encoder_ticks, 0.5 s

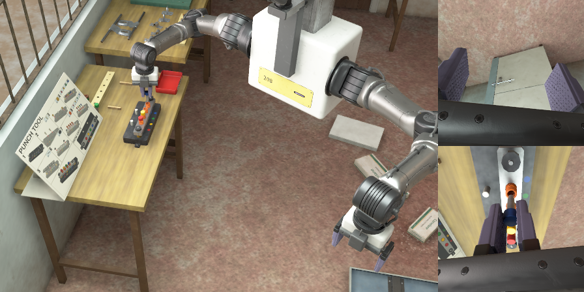R joints -49 51 46 129 65 -98 -31, 215 -523 129, 0 0 -100, -63 78 0, 16. L joints 123 53 -119 63 108 -98 6, 577 511 436, 0 0 -100, 0 100 0, 94. Torso joints 366. Base. Camera 1327 685 1428, -57 -44 -70, -62 78 2
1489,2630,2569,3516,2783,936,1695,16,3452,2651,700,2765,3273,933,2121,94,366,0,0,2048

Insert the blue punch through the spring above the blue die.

1493,2628,2546,3507,2768,953,1694,0,3452,2651,700,2765,3273,933,2120,94,366,0,0,2048
